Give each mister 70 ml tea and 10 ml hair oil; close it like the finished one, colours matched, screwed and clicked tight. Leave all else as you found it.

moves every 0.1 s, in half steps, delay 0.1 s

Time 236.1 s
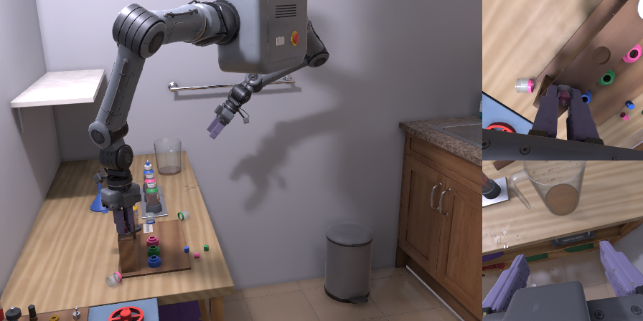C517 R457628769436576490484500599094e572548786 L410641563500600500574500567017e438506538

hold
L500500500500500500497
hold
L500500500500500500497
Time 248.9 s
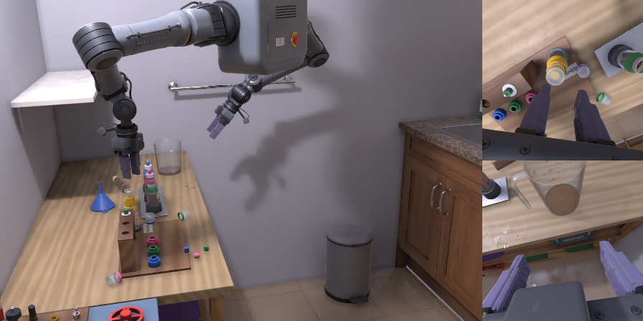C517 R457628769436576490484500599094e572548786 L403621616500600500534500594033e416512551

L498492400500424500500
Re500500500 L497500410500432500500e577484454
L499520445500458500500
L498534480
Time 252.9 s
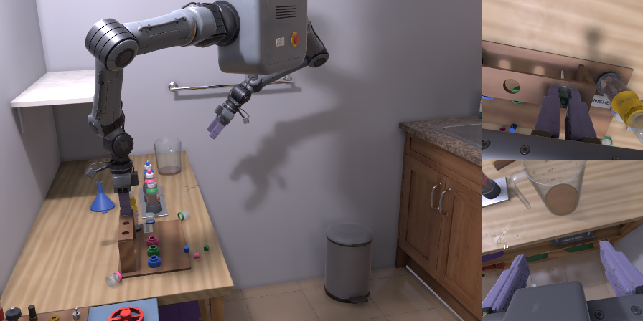C517 R457628769436576490484500599094e572548786 L403641595500600500479500598013e419513549

L500500500500500500497
L500500500500500500497
L500500500500500500497
L500500500500500500497
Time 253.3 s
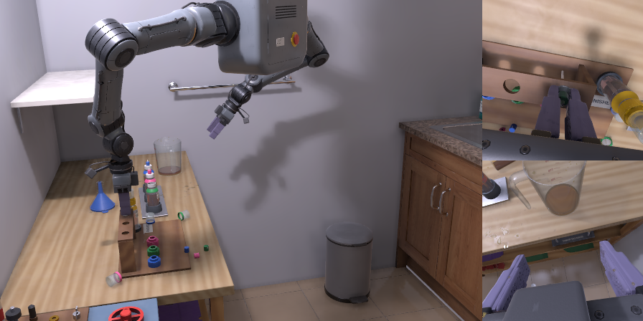C517 R457628769436576490484500599094e572548786 L403641595500600500479500598013e419513549

L500500500500500500497
L500500500500500500497
L500500500500500500497
L500500500500500500497
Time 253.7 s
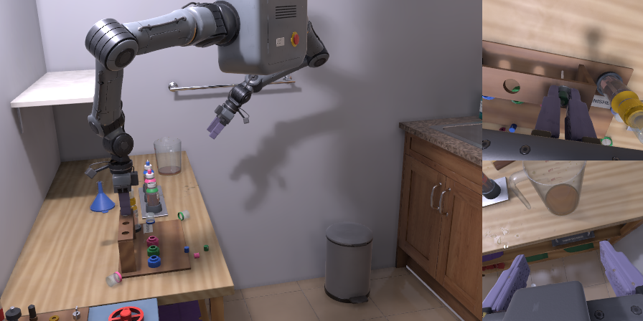C517 R457628769436576490484500599094e572548786 L403641595500600500479500598013e419513549

L500500500500500500497
L500500500500500500497
L500500500500500500497
L500500500500500500497
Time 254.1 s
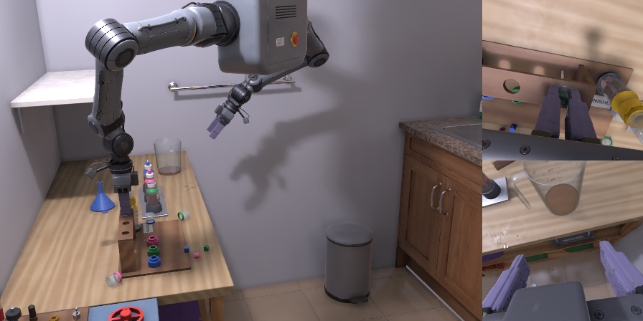C517 R457628769436576490484500599094e572548786 L403641595500600500479500598013e419513549

L500500500500500500497
L500500500500500500497
L500500500500500500497
L500500500500500500497
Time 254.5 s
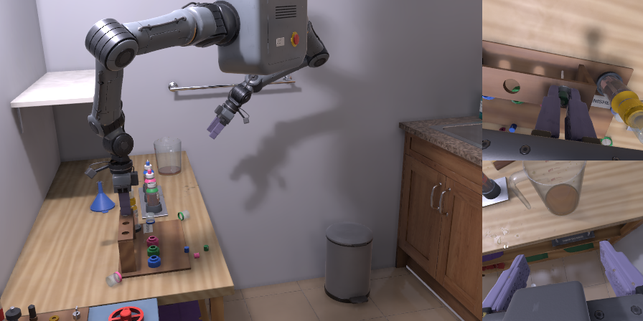C517 R457628769436576490484500599094e572548786 L403641595500600500479500598013e419513549

L500500500500500500497
L500500500500500500497
L500500500500500500497
L500500500500500500497
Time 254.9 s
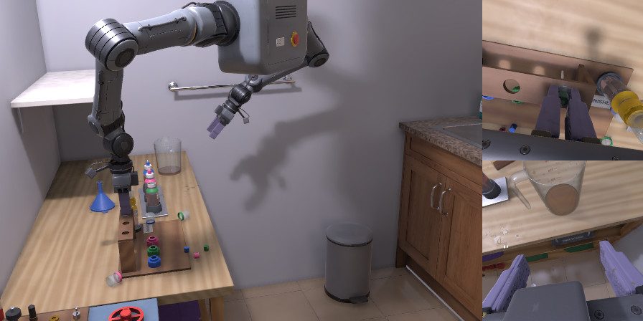C517 R457628769436576490484500599094e572548786 L403641595500600500479500598013e419513549

L500500500500500500497
L500500500500500500497
L500500500500500500497
L500500500500500500497
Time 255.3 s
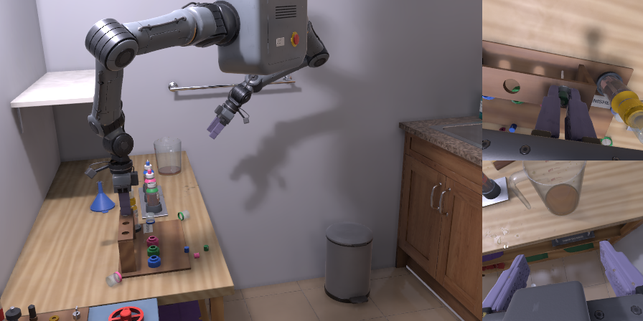C517 R457628769436576490484500599094e572548786 L403641595500600500479500598013e419513549

L500500500500500500497
L500500500500500500497
L500500500500500500497
L500500500500500500497
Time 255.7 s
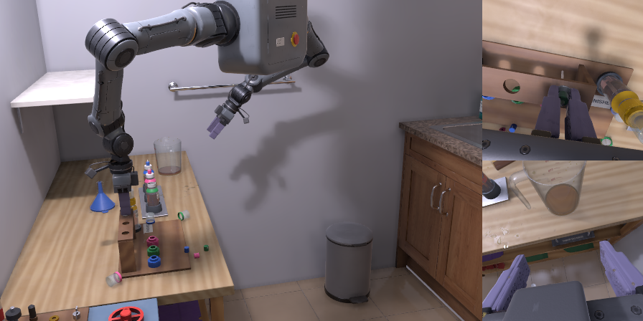C517 R457628769436576490484500599094e572548786 L403641595500600500479500598013e419513549

L500500500500500500497
L500500500500500500497
L500500500500500500497
L500500500500500500497
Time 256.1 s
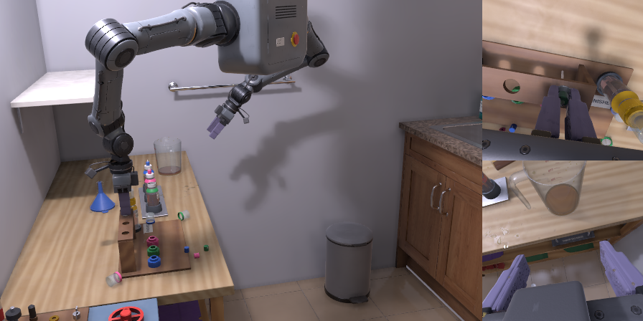C517 R457628769436576490484500599094e572548786 L403641595500600500479500598013e419513549

L500500500500500500497
L500500500500500500497
L500500500500500500497
L500500500500500500497
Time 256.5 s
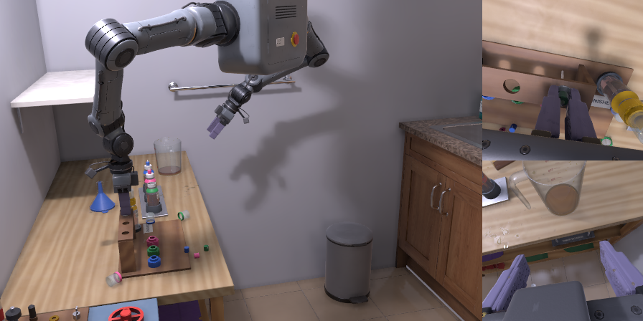C517 R457628769436576490484500599094e572548786 L403641595500600500479500598013e419513549

L500500500500500500497
L500500500500500500497
L500500500500500500497
L500500500500500500497
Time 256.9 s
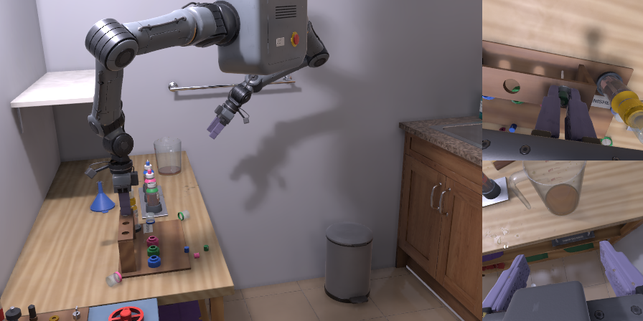C517 R457628769436576490484500599094e572548786 L403641595500600500479500598013e419513549

L500500500500500500497
L500500500500500500497
L500500500500500500497
L500500500500500500497
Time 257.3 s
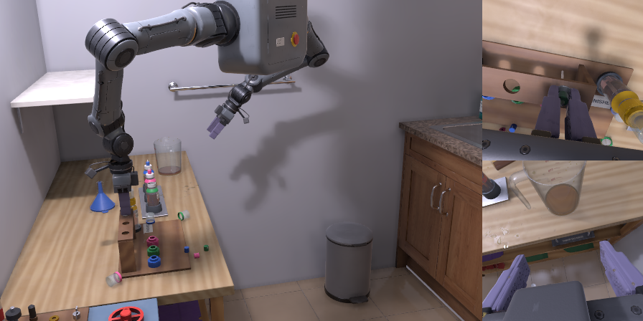C517 R457628769436576490484500599094e572548786 L403641595500600500479500598013e419513549

L500500500500500500497
L500500500500500500497
L500500500500500500497
L500500500500500500497
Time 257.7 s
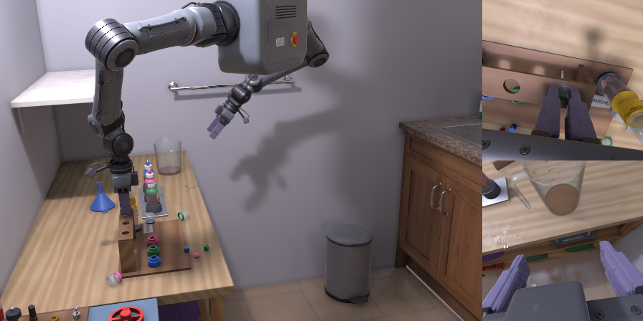C517 R457628769436576490484500599094e572548786 L403641595500600500479500598013e419513549

L500500500500500500497
L500500500500500500497
L500500500500500500497
L500500500500500500497
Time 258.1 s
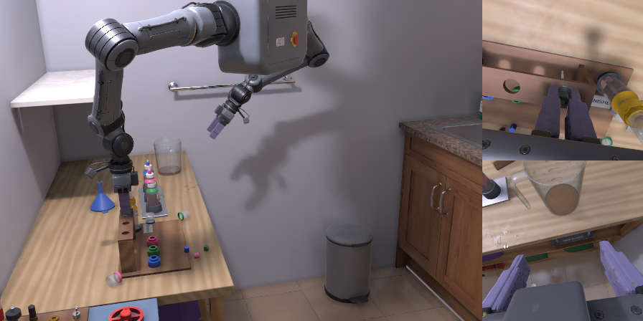C517 R457628769436576490484500599094e572548786 L403641595500600500479500598013e419513549

L500500500500500500497
L500500500500500500497
L500500500500500500497
L500500500500500500497
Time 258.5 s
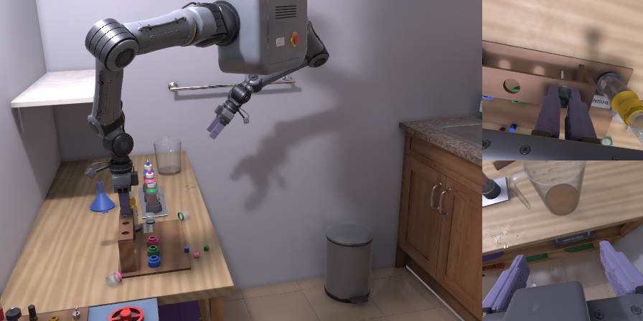C517 R457628769436576490484500599094e572548786 L403641595500600500479500598013e419513549

L500500500500500500497
L500500500500500500497
L500500500500500500497
L500488500500500500497
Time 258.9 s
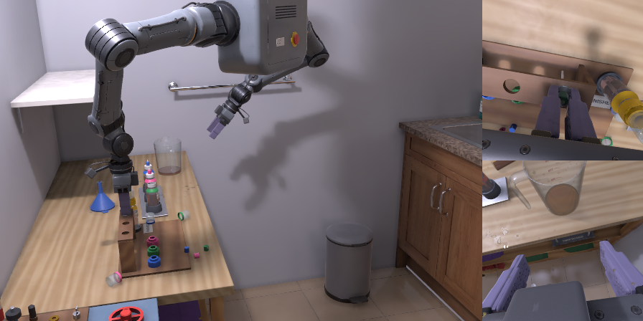C517 R457628769436576490484500599094e572548786 L403641595500600500479500598013e419513549

L500466500500500500497
L500442500
L500426500
L500418500
